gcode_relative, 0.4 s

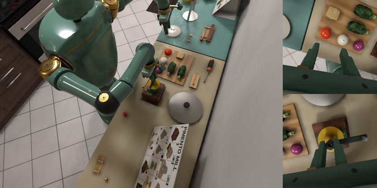R 448 14 192, 24 0 -97, 2 -100 0, 17. L 391 353 238, 23 3 -97, 14 -99 0, 46. Base. Camera 619 -411 940, -23 37 -90, 90 44 -5

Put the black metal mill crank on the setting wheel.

T1 G91 G1 X0.5 Y0.4 Z-7.3 A0.0 B0.0 C0.0 S0.0
